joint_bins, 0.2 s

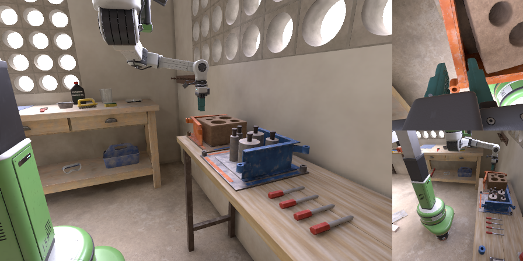R joints -83 82 99 90 -81 -81 0, 726 285 153, 0 0 -100, -16 -99 0, 28. Torso joints 495. Base. Camera 304 -742 335, 34 90 -27, 93 -36 -3

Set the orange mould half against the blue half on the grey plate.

130 121 132 122 135 133 130 77 128 128 128 128
